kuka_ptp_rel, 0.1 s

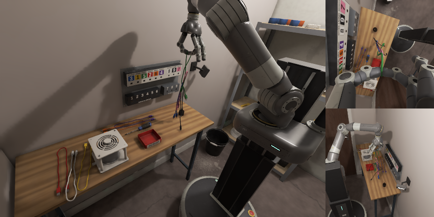R joints 31 49 -98 89 7 124 89, 96 -505 1336, 5 4 -100, -22 98 3, 0, tips 0 -8 155, 30 94 177, 0 13 157, -30 94 177. Torso joints 902. Base. Camera 784 146 1562, -53 -64 -55, -80 60 7

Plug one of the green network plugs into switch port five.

PTP_REL {A1 -0.86, A2 0.33, A3 -0.06, A4 -0.81, A5 -0.08, A6 0.88, A7 0.96}
GRIP(0.4)
